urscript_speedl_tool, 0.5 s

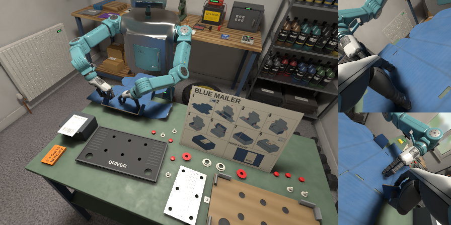R -311 671 758, -3 100 -6, 92 0 -38, 0, tips 18 38 105, 20 57 107, 7 45 62. L -179 705 752, 0 100 6, 90 2 -43, 96, tips 15 10 124, 21 -102 126, 5 -102 124. Base. Camera 1540, 4 70 71, 100 -6 0

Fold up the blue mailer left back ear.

speedl(in_tool([0.071, -0.030, -0.034, -0.06, 0.03, 0.07]), a=5) # right
rq_move(181) # right
set_thumb([-0.004, -0.039, 0.004]) # right
set_index([-0.007, 0.037, 0.001]) # right
set_middle([0.000, -0.003, 0.021]) # right
speedl(in_tool([0.000, 0.000, 0.000, 0.00, 0.00, 0.00]), a=5) # left
rq_move(0) # left
set_thumb([0.000, 0.000, 0.000]) # left
set_index([0.000, 0.000, 0.000]) # left
set_middle([0.000, 0.000, 0.000]) # left
set_base([0.000, 0.000, 0.000])
